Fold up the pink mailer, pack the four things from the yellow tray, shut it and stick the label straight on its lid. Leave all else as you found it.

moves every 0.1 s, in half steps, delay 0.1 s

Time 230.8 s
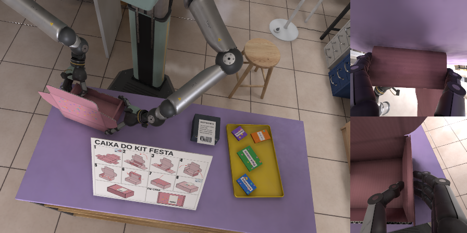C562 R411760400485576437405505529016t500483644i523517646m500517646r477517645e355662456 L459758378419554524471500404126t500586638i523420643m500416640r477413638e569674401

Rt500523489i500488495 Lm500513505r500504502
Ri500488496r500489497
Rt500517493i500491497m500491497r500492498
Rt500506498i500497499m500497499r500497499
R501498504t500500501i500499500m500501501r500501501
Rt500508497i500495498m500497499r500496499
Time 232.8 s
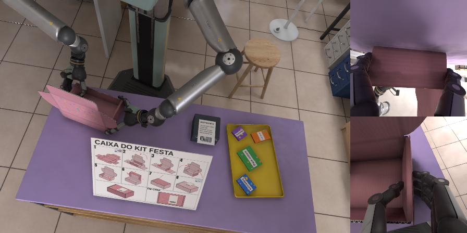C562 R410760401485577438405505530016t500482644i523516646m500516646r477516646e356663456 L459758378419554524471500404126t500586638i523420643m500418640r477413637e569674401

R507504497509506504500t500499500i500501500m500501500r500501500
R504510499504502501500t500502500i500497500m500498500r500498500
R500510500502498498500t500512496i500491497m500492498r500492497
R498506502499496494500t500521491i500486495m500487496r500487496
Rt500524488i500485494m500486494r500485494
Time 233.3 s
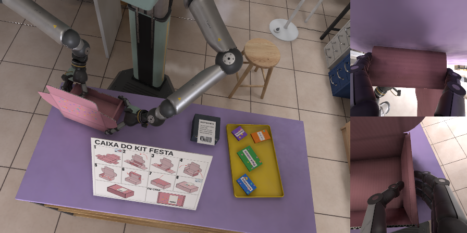C562 R411761400482580442405502532018t500482644i523517647m500518647r477518646e357664455 L459758378419554524472500404126t500586638i523420643m500417640r477413637e569674401

R498504502500500502500t500518492i500489496m500490496r500489496
R502504502503502504500t500506498i500497499m500497499r500497499
Rt500501500i500499500m500499500r500499500
R500504502500500498500t500510496i500493498m500494498r500494498
R498502502499496496500t500519491i500487495m500488496r500488496
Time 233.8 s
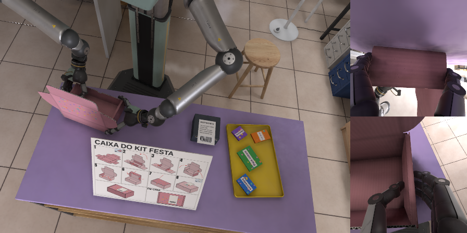C562 R411761400482580443406502533017t500483644i523517646m500518646r477518646e358665454 L459758378419554524472500404126t500586638i523420643m500417640r477413637e569674401

R496502503500498498500t500523489i500485495m500486495r500486495
R498502502500500502500t500517493i500490497m500490497r500490497
R500502502501502504500t500506498i500498499m500498499r500498499
R502502502t500500501i500499500m500500501r500499500
R500502502502500500500t500510497i500493498m500494499r500494499
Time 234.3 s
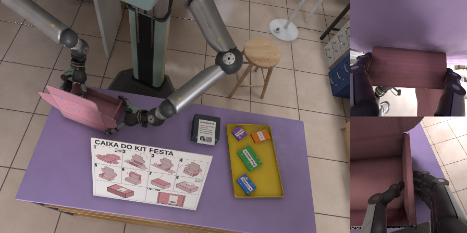C562 R410761400482580442405502532015t500484643i523516646m500516646r477516646e357665454 L459758378419554524472500404126t500586638i523420643m500417640r477413637e569674401

R497502505499496496500t500519491i500487495m500488496r500488496 Lt500479509i500516506m500512506
R496502503500498498500t500523489i500486495m500486495r500486495
R496502503i500486495
hold
R497502505500498498500
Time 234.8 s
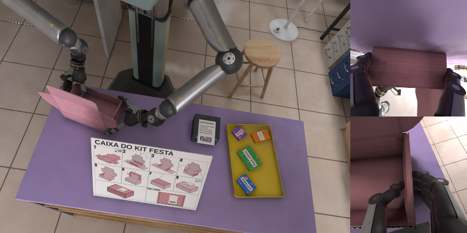C562 R410761400483580442405503532012t500485643i523514646m500515646r477515646e356664455 L459758378419554524472500404126t500586638i523420643m500416640r477413637e569674401

R499502504499496496500i500487495m500488495r500488495
hold
R499498504499498496500
hold
R500500502
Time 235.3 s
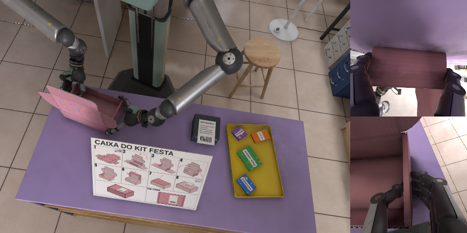C562 R409761400486580442405505530004t500490642i523511645m500512645r477512645e354663458 L459758378419554524472500404126t500586638i523420643m500416640r477413637e569674401

Rt500515493i500490497m500490497r500491497
Rt500510496i500493498m500493498r500493498 Lt500485507i500512505m500509505r500503502
R500498502500500500500t500513494i500491497m500492497r500492498 L503502504t500495503i500504502m500503502r500501501
Rt500516492i500490496m500491496r500491497 L503500504t500501500i500499500m500501500r500499500
Rt500515493i500491497m500491497 L502500502m500500499
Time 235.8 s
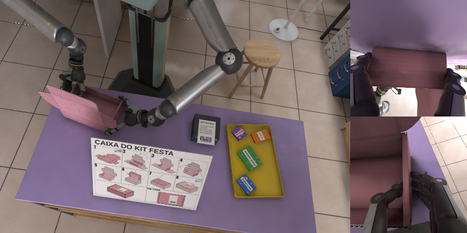C562 R409761401486580441405505530005t500489643i523511645m500511645r477512645e354663457 L459758378419554524471500404126t500587637i523420643m500415640r477412637e569674401

Rt500513494i500493497m500493497r500493497 Lt500499500i500499499m500500499r500499499
Rt500511495i500493498m500494498r500494498 L502500502t500499500i500499499m500499499r500499499
L504498501t500502498i500497497m500497498r500497498
L508496498t500508493i500491493m500491494r500491495
Rt500513494i500492497m500492497r500493497 L514494497t500510492i500487491m500490494r500488493
L529488492t500507495i500489493r500493496
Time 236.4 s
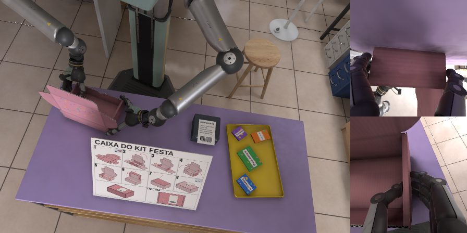C562 R410761400486580442405505530005t500489643i523511646m500511645r477512645e354663457 L461758378419554524472500404126t500591634i523415639m500412637r477407634e570674401

L540482488t500501500i500501502m500502502r500503502
L534476495502500498500t500495505i500509506m500507505r500510506
L521470504505500495500t500491508i500511508m500511508r500512508
L516468509507500493500t500489509i500509506m500510507r500511508
R498500502 L514468509509500492500t500488509i500509506m500510507r500510507
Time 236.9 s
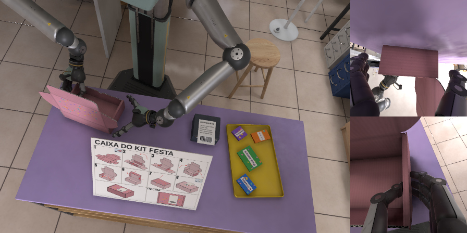C562 R410761400486580441405505530005t500489643i523511646m500511645r477511645e354663457 L469752376421555525472503404126t500592635i523415640m500413639r477410637e575668404

L510468510511496494500t500487507i500510505m500511506r500510506
L506472511513494493500t500487506i500511504m500512504r500511506
Rt500514493i500492497r500492497 L500474510515490491500t500487504i500512502m500512503r500512505
Rt500513494 L494476509517488491500t500490502i500510501m500510501r500512503e499486496
Rt500514494 L492478510517486491500t500495501i500509500m500509500r500510501
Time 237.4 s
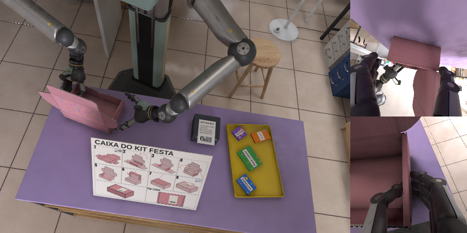C562 R410761400486580441405505530005t500489643i523511646m500511645r477511645e354663457 L471745378423558527478516404126t500574644i523431647m500431647r477426646e578664405

Rt500513494 L492478510517486491500i500509500m500510500r500509500
Rt500514493 L494478511517486491500t500498500i500510500m500510500r500509500
Rt500517492i500491497m500491497r500491497 L494478509517486491500t500494500i500511500m500511500r500510500
Rt500519490i500489496m500490496r500490496 L492478510519486492500t500491500i500511500m500511500r500511500
Rt500520490m500489496r500489496 L490478512519486492500t500490500i500511500m500511500r500511500
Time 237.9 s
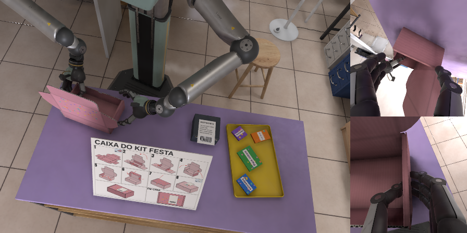C562 R410761400486580441405505530004t500489643i523510646m500511645r477511645e354663457 L470740381425560527493533406103t500567645i523447647m500446647r477442647e579663405

Ri500488495 L490480510517484491500t500489500i500511500m500511500r500511500
L485484509517486493500t500489500i500512500m500512500r500511500
L481488508519486494500t500490499i500512500m500512500r500512500
Rt500518491i500490496m500490496r500490496 L479490506519486494500t500489499i500512500m500512500r500512500
Rt500519490i500489496m500489496 L479490506519486494500t500489500i500512500m500512500r500512500
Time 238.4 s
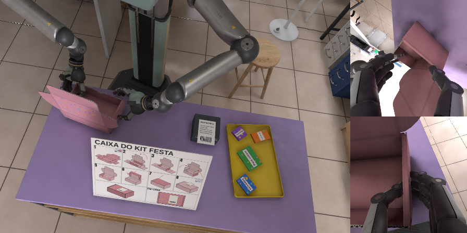C562 R409761400486580441405505530004t500489643i523510646m500511645r477511645e354663457 L467736382425561527507548412075t500554645i523462647m500462647r477457647e579662405

Rt500520489i500488495m500489495r500489495 L479490506517484495500t500489500i500512500m500512500r500512500
L479490506517484495500t500489500i500512500m500512500r500512500
L479490508520486496500t500489500i500511500m500511500r500512500
L479490506520486496500t500489500i500505500m500505500r500512500
L479490506519484494500t500488500i500504500m500504500r500505500
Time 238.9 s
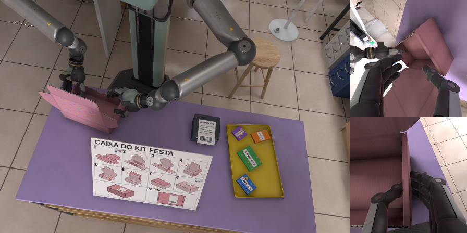C562 R409761400486580441405505530004t500489643i523510646m500511645r477511645e354663457 L461734383425560527522562424042t500539645i523479647m500479647r477475647e577664404

L479492506517486495500t500488500r500505500
L479492506517486495500t500488500
L479490506519484494500t500494500r500501500
L479490508517486495500t500494498i500504499m500504499r500504499
L475496507516488497500t500499500i500501500m500501500r500501500
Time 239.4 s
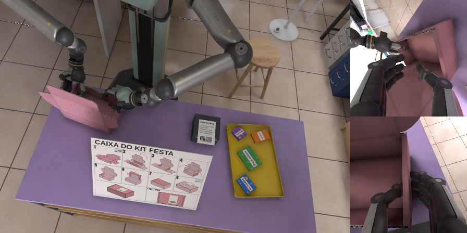C562 R409761400486580441405505530004t500489643i523510646m500510645r477511645e354663457 L455731385424559527536573442023t500524645i523483647m500483647r477483647e574666402

L469502506516488499500t500496500i500499500
L465506507516490501500t500496499i500501499m500501499r500501499
L465508507515490501500t500490496i500505498m500505498r500505498e475512487
L467508507514490499500t500499500i500499500m500499500r500499500
L467508507514490499500t500499500i500499500m500499500r500499500
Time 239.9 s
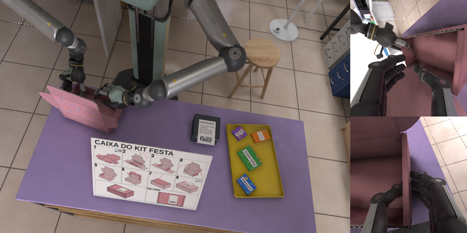C562 R409761400486580441405505530004t500489643i523510646m500510645r477511645e354663457 L447732386422556528541580456015t500518643i523486646m500486646r477486646e569669399

L465506509515492501500t500496500i500501500m500501500r500501500
L465508509515492501500t500493498i500504499m500503499r500504499
L467508507514490499500t500494498i500503499r500503499
L467508507514490499500t500504502i500496501m500496501r500496501
L467510507512492500500
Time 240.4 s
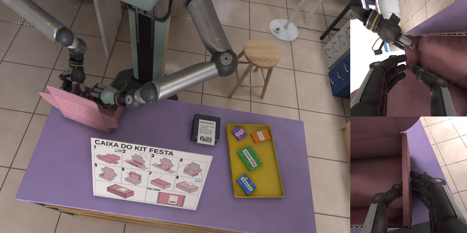C562 R409761400486580441405505530004t500489643i523510646m500510645r477511645e354663457 L437735387419551529545585474007t500512642i523488645m500488645r477488645e562674397

L467512507511492502500
L469514506507494503500
L470518504503496504500
L470518502502496502500
L470520504502496502500
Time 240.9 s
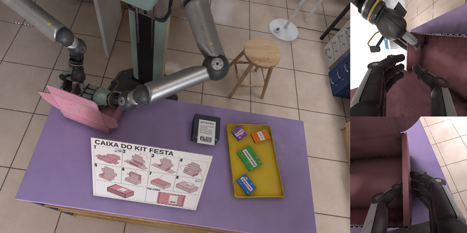C562 R409761400486580441405505530004t500489643i523510646m500510645r477511645e354663457 L429739388417548529544588482017t500518645i523483646m500483646r477483646e555680396

L470518504503496504500
L472518503
L473518505502498502500
L471518508
L471516510500498502500
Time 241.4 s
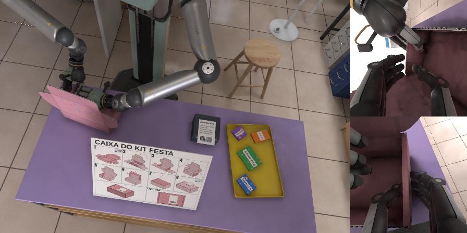C562 R409761400486580441405505530004t500489643i523510646m500510645r477511645e354663457 L421744389415545528543589486017t500518645i523483646m500483646r477483646e548685396

L474516511
L483510509
hold
hold
hold
